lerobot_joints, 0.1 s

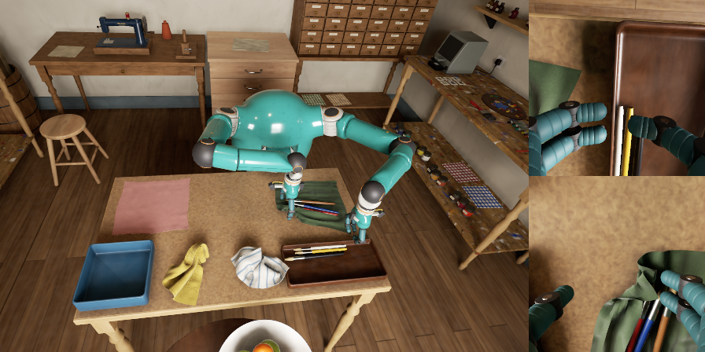R joints 129 46 -83 110 -74 83 91, 414 -7 79, -3 0 -100, -100 1 3, 87, tips 0 -53 146, 12 52 147, -12 52 146. L joints 113 67 -75 91 -82 90 50, 565 215 70, 0 -1 -100, 100 0 0, 18, tips 0 18 129, 12 -17 131, -12 -17 131. Torso joints 371. Base. Camera 1189 -264 1000, -71 14 -69, 13 99 7
{"right_j1.pos": 128.6, "right_j2.pos": 46.1, "right_j3.pos": -83.1, "right_j4.pos": 109.5, "right_j5.pos": -73.9, "right_j6.pos": 83.2, "right_j7.pos": 90.5, "right_grip.pos": 69, "right_thumb_x.pos": 0.0, "right_thumb_y.pos": -52.6, "right_thumb_z.pos": 145.7, "right_index_x.pos": 11.5, "right_index_y.pos": 51.9, "right_index_z.pos": 146.8, "right_middle_x.pos": -11.5, "right_middle_y.pos": 51.9, "right_middle_z.pos": 146.3, "left_j1.pos": 113.2, "left_j2.pos": 67.4, "left_j3.pos": -75.2, "left_j4.pos": 91.1, "left_j5.pos": -81.6, "left_j6.pos": 89.8, "left_j7.pos": 49.7, "left_grip.pos": 14, "left_thumb_x.pos": 0.0, "left_thumb_y.pos": 18.3, "left_thumb_z.pos": 129.4, "left_index_x.pos": 11.5, "left_index_y.pos": -17.1, "left_index_z.pos": 130.8, "left_middle_x.pos": -11.5, "left_middle_y.pos": -16.5, "left_middle_z.pos": 130.6, "t1.pos": 370.9, "forward.pos": 0.0, "left.pos": 0.0, "turn_left.pos": 0.0}

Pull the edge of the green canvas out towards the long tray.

{"right_j1.pos": 128.3, "right_j2.pos": 44.8, "right_j3.pos": -83.3, "right_j4.pos": 109.6, "right_j5.pos": -72.9, "right_j6.pos": 82.7, "right_j7.pos": 91.6, "right_grip.pos": 60, "right_thumb_x.pos": 0.0, "right_thumb_y.pos": -45.5, "right_thumb_z.pos": 145.7, "right_index_x.pos": 11.5, "right_index_y.pos": 46.7, "right_index_z.pos": 146.9, "right_middle_x.pos": -11.5, "right_middle_y.pos": 45.9, "right_middle_z.pos": 146.4, "left_j1.pos": 113.0, "left_j2.pos": 67.3, "left_j3.pos": -75.3, "left_j4.pos": 91.1, "left_j5.pos": -81.6, "left_j6.pos": 89.7, "left_j7.pos": 49.7, "left_grip.pos": 14, "left_thumb_x.pos": 0.0, "left_thumb_y.pos": 18.4, "left_thumb_z.pos": 129.3, "left_index_x.pos": 11.5, "left_index_y.pos": -17.2, "left_index_z.pos": 130.8, "left_middle_x.pos": -11.5, "left_middle_y.pos": -16.1, "left_middle_z.pos": 130.5, "t1.pos": 371.6, "forward.pos": 0.0, "left.pos": 0.0, "turn_left.pos": 0.0}
